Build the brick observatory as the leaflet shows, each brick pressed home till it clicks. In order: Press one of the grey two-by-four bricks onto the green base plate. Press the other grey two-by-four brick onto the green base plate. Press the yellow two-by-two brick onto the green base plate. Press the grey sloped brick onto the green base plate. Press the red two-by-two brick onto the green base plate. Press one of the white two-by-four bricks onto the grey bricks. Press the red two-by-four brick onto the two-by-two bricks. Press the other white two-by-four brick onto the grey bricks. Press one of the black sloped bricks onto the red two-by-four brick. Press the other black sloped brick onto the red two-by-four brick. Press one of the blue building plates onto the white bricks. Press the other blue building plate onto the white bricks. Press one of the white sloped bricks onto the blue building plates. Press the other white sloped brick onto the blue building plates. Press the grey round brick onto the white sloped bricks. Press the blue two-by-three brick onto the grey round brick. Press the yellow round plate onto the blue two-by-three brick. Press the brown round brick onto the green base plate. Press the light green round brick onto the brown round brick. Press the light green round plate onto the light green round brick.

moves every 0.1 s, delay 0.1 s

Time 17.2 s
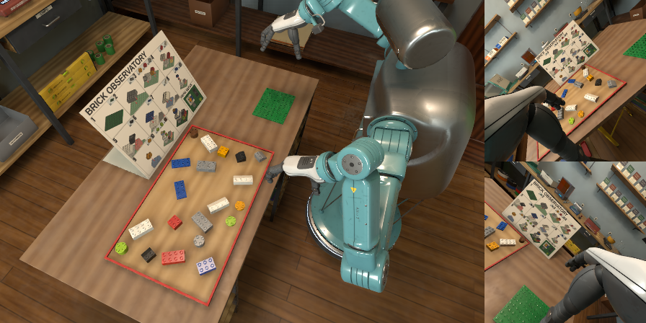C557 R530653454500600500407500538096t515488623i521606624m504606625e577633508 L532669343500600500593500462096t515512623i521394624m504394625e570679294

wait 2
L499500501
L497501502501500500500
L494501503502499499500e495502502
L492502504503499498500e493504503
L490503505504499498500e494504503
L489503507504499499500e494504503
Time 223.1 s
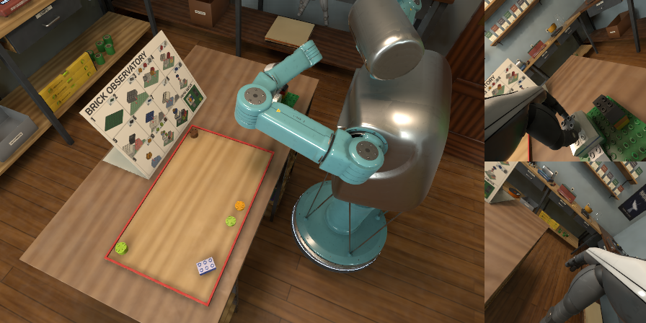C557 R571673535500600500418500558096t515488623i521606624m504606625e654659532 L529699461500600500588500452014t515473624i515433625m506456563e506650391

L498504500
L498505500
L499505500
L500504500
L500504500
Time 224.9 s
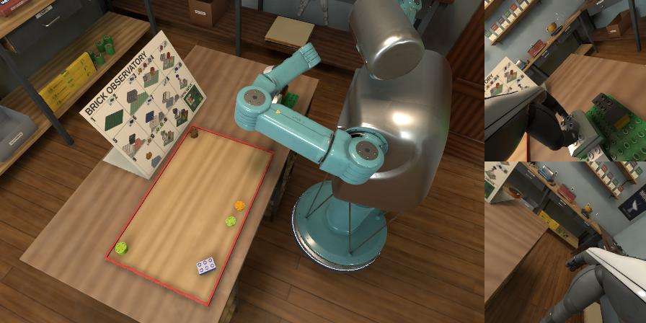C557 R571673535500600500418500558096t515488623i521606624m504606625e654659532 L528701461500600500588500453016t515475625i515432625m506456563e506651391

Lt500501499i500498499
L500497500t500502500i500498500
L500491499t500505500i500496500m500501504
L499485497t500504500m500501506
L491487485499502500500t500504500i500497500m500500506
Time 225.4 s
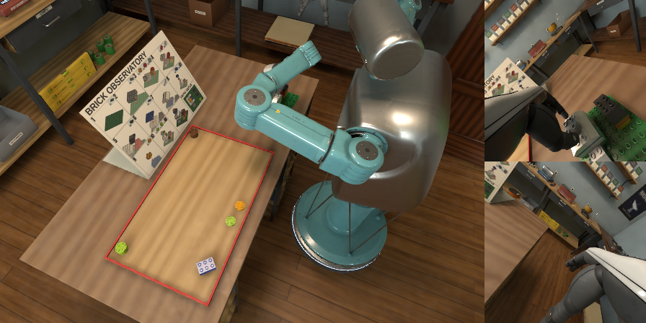C557 R571673535500600500418500558096t515488623i521606624m504606625e654659532 L528698461500600500588500452022t514479624i515427625m506457567e506650390

L482491472499504500500m500500506e485493465
L475495460500505500500t501501500m500500505e481496450
L473498453500506500500i501499500e482501440
L472500451500507499500m500500502e486505434
L473500450499507499500e492506432
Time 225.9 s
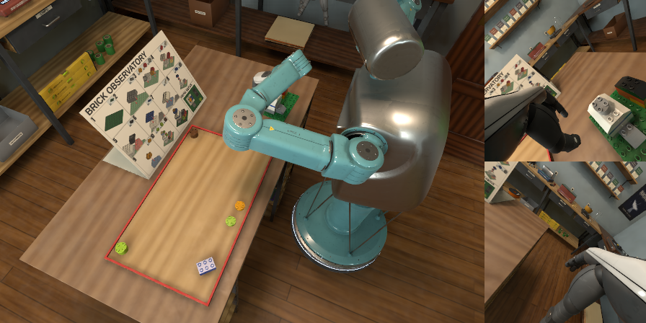C557 R571673535500600500418500558096t515488623i521606624m504606625e654659532 L516695441500600500583500444025t515481624i515425625m506457573e498649364

L474500449499506500500e498508430
L474500449500506500500e506507428
L475501448500507500500e514507428
L476501448499507500500e521507429
L477500447499506500500
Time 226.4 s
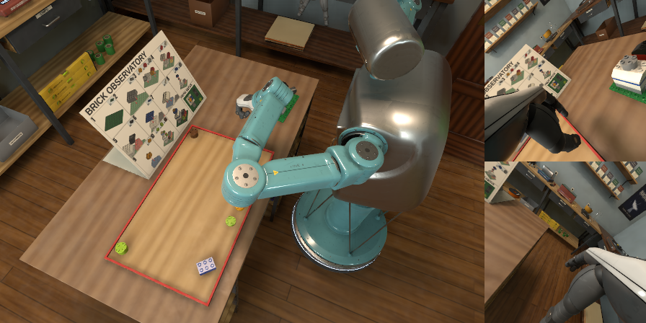C557 R571673535500600500418500558096t515488623i521606624m504606625e655659532 L502695414500600499575500434025t515481624i515425625m506457574e502653327

L478499447500506500500
L479500447500507500500
L479501446499507500500
L480500446499506500500
L482500446500506500500
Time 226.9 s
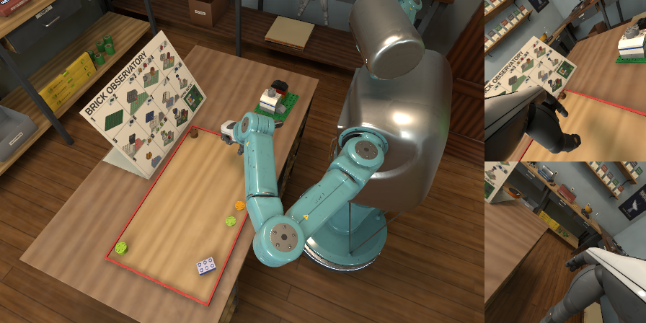C557 R571673535500600500418500558096t515488623i521606624m504606625e655659532 L491695386500600499567500426025t515481624i515425625m506457574e522657297

L482500445500507500500
L483500444500507500500
L484500444499507500500
L485500445499507500500e530503485
L486500445499507500500e524505489
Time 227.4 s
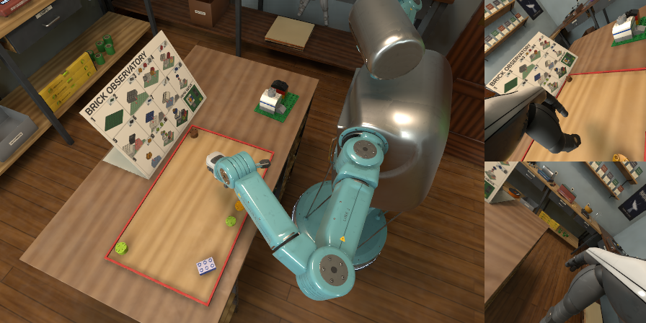C557 R571673535500600500418500558096t515488623i521606624m504606625e655659532 L482695357500600500557500418025t515481624i515425625m506457574e543658284

L487501444499507500500
L489500444499506500500
L490501444499506500500
L490503444499507500500
L490507444499507500500
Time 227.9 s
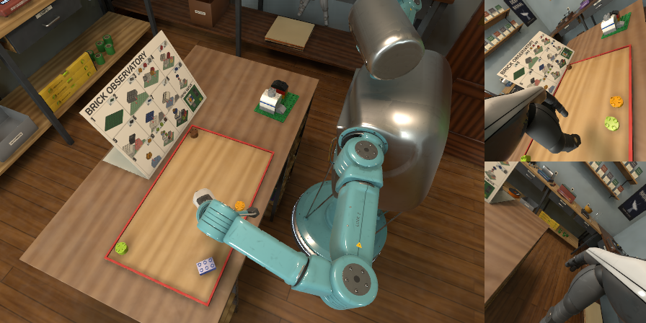C557 R571673535500600500418500558096t515488623i521606624m504606625e655659532 L476695327500600500547500412025t515481624i515425625m506457574e551659281

L492513446500506500500
L493519449499506500500
L495525461499505500500
L497528476499503500500
L499524488
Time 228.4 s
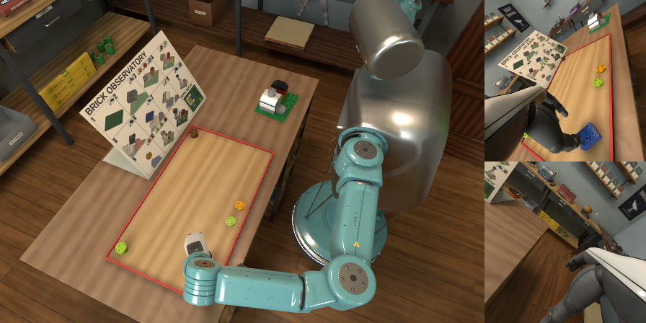C557 R571673535500600500418500558096t515488623i521606624m504606625e654659532 L473706305500600500539500408025t515481624i515425625m506457574e549659282

L500516496
L500508500
L500503500
hold
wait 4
L500502500
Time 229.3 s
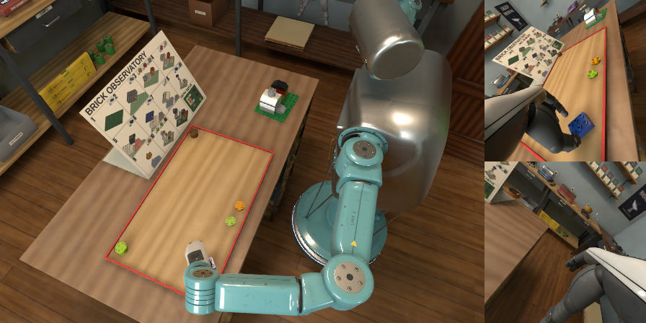C557 R571673535500600500418500558096t515488623i521606624m504606625e654659532 L473710304500600499539499408025t515481624i515425625m506457574e549660282

L500505501
L500510501501499500500e501505499
L500514500
L500512499
L501509500t500497500i500502500
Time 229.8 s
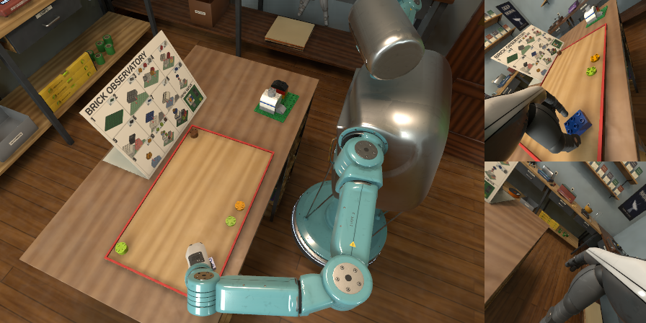C557 R571673535500600500418500558096t515488623i521606624m504606625e654659532 L473715304500600500540500408025t515481624i515425625m506457574e549661282

L500505500t500492500i500508500
Lt500488500i500511500
L500501500t500489500i500511500
Lt500498499i500502499
Lt501491497i502509497m500500498
Lt501484495i502515495m500500497
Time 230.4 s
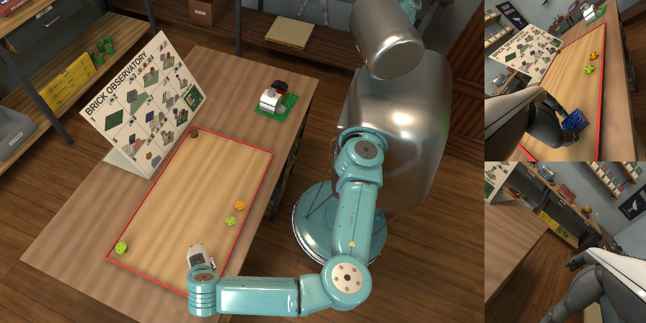C557 R571673535500600500418500558096t515488623i521606624m504606625e655659532 L473717304500600500540500408016t515474625i515431626m507457574e549661282

Li502516495m500500497
Lt502482495i502517495m500500497
Lm500500497
Lm500500497
Lm500500497
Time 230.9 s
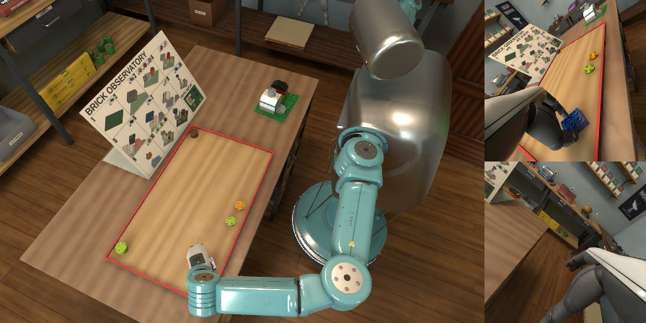C557 R571673535500600500418500558096t515488623i521606624m504606625e655659532 L473717304500600500540500408014t515473624i516432625m507456568e549661282

L500498500
L499494500m500500497
L499486500
L500477501
L501467507m500499498
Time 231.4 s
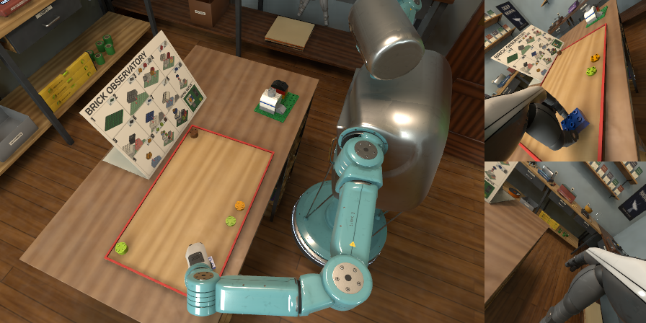C557 R571673535500600500418500558096t515488623i521606624m504606625e655659532 L473711304500600500540500408014t515473624i516432625m507456565e550661282

L502459518500498500500
L504459531500496499500
L505467542500495499500
L506477550500495500500
L508484553500495500500
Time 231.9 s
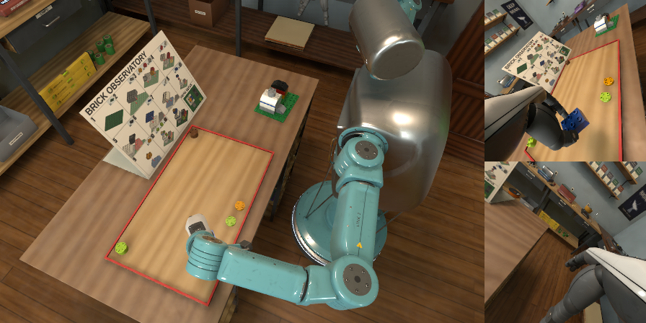C557 R571673535500600500418500558096t515488623i521606624m504606625e654659532 L475693321500600499546499411014t515473624i516432625m507455563e550659282

L510489555501494500500
L510494555501494500500
L511497555501494500500
L512498556501493500500
L513500556501493500500
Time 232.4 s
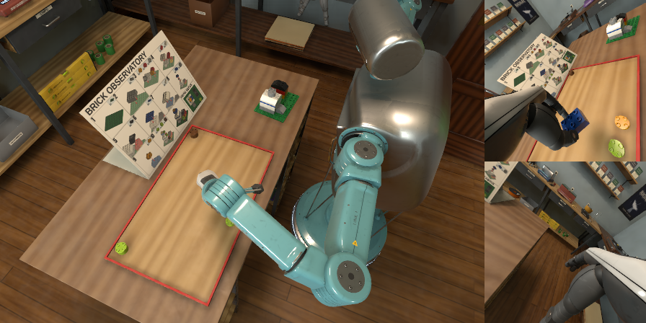C557 R571673535500600500418500558096t515488623i521606624m504606625e654659532 L481690350500600499555500417014t515473624i516432625m507455563e545658284

L514500555501494500500
L515500554501494500500
L516500554500493500500
L516500554500493500500e460495524
L517500554501493500500
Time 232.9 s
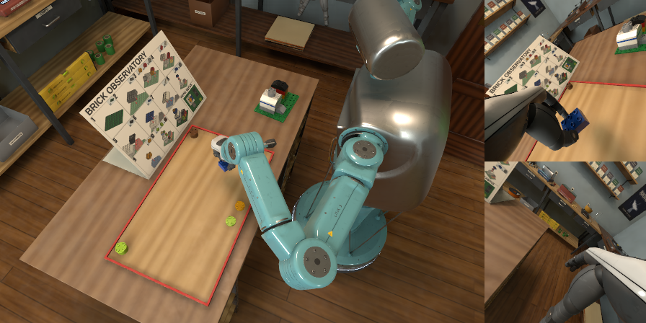C557 R571673535500600500418500558096t515488623i521606624m504606625e654659532 L489690379500600499565499424014t515473624i516432625m507455563e527657293

L518499553501494500500
L520500553501494499500
L520500553500493500500
L521500553500493500500e462489558
L522500553501494500500e468489561
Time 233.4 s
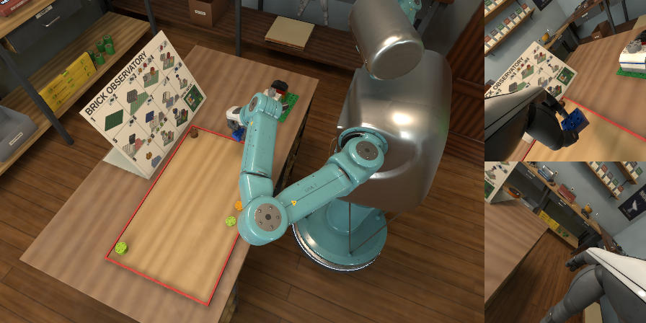C557 R571673535500600500418500558096t515488623i521606624m504606625e654659532 L499690406500600499573500432014t515473624i516432625m507455563e506652318

L523500552501494500500e475487565
L524500551500493500500
L525500551500493500500
L526500551501494500500
L527500550501494500500
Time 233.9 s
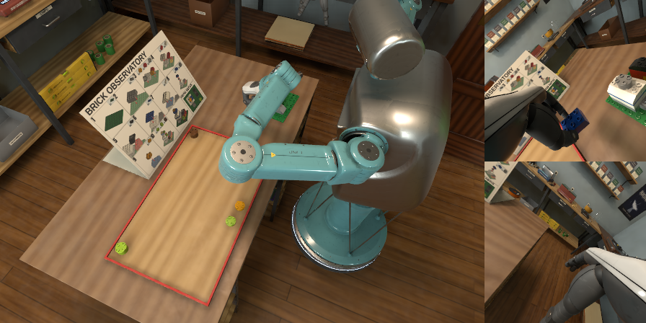C557 R571673535500600500418500558096t515488623i521606624m504606625e655659532 L512690433500600500581500441014t515473624i516432625m507455563e497647354

L528500549500494500500e508491566
L528500549500494500500e515491565
L527501545501494500500e518496558
L524504539501495500500e518499547
L517507527501497500500
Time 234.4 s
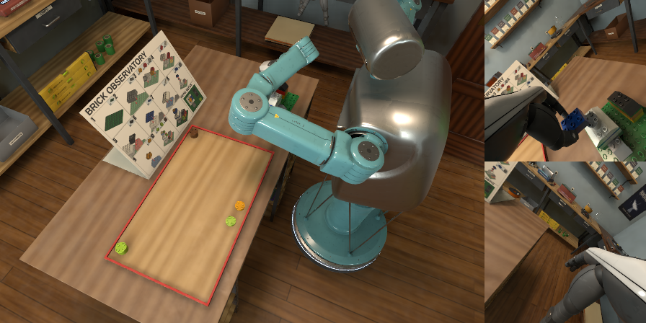C557 R571673535500600500418500558096t515488623i521606624m504606625e654659532 L526691457500600500587499450014t515473624i516432625m507455563e505644385

L509510514
L503510504
L500505500500500500500
hold
hold
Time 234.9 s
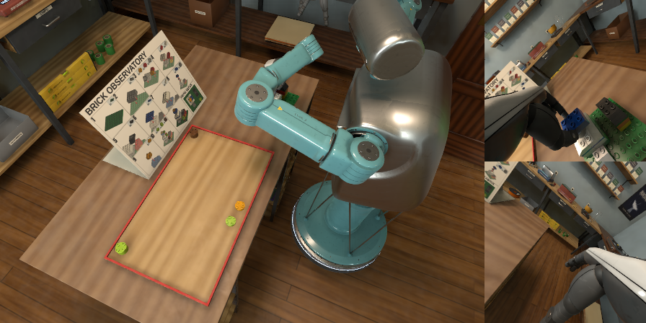C557 R571673535500600500418500558096t515488623i521606624m504606625e655659532 L529694461500600500587500451014t515473624i516432625m507455563e507646390

L500500500
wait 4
L500500500500499500500
L500501499
L499502499
L498503500
L498504500
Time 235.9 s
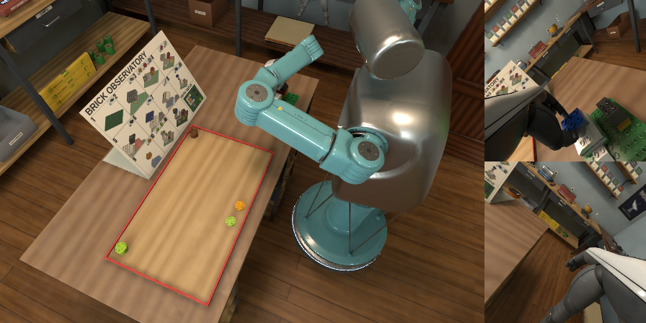C557 R571673535500600500418500558096t515488623i521606624m504606625e655659532 L529695461500600500588500452014t515473624i516432625m507455563e507646390

L498504500
L499504500
L500504500
L500504500
hold
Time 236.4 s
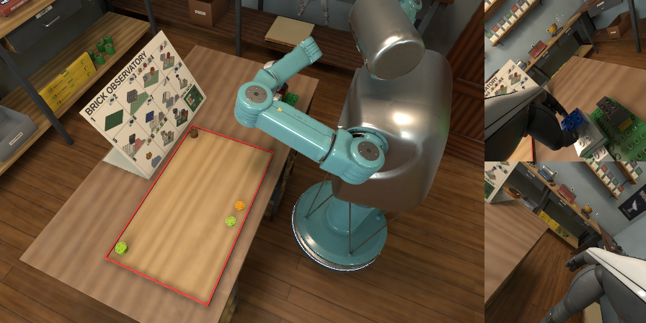C557 R571673535500600500418500558096t515488623i521606624m504606625e655659532 L528696461500600500588500452014t515473624i516432625m507455563e506647390

hold
L500506500t503477492i503522493
L500508500t503475492i503524492
L500509500
L499510500
hold
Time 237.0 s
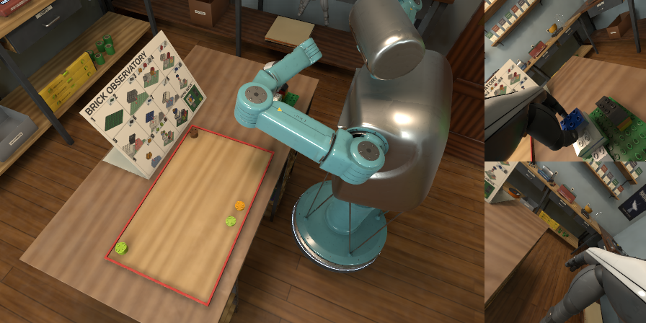C557 R571673535500600500418500558096t515488623i521606624m504606625e655659532 L528697461500600500588500452014t515473624i515433625m507455563e506648390

hold
hold
L500503500t502487497i502512497
L500499500499500500500t500499500i500500501
L500499500t500501500i500499500
Lt500501500i500499500
